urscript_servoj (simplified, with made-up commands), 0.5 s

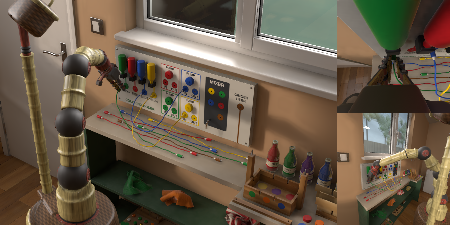R joints -53 9 27 78 -27 39 48, 535 539 166, 52 22 -82, 38 -92 0, 12. Torso joints 16. Base. Camera -512 -1530 1346, 47 73 -50, 84 -54 0
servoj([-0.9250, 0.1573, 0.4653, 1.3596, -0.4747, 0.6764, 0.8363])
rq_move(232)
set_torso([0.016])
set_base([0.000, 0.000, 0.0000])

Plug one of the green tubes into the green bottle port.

servoj([-0.9157, 0.1887, 0.4463, 1.3338, -0.4427, 0.6989, 0.7727])
rq_move(243)
set_base([0.000, 0.000, 0.0003])
